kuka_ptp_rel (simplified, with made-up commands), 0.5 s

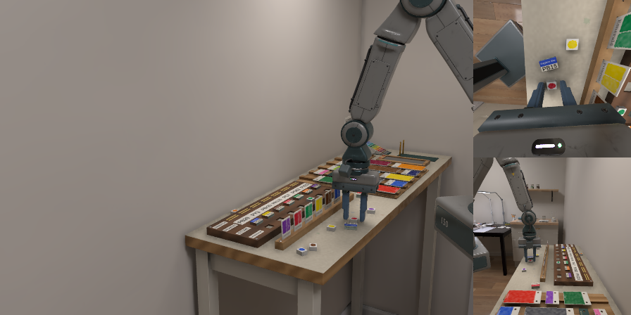R joints 36 28 2 135 -3 18 -90, 351 -197 0, 0 0 -100, 86 -51 0, 32. Torso joints 546. Base. Camera 756 1027 491, -8 -96 -25, -100 9 -2

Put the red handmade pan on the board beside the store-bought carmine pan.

PTP_REL {A1 0.00, A2 0.14, A3 -0.01, A4 -0.06, A5 -0.01, A6 -0.07, A7 0.00}
GRIP(15.5)
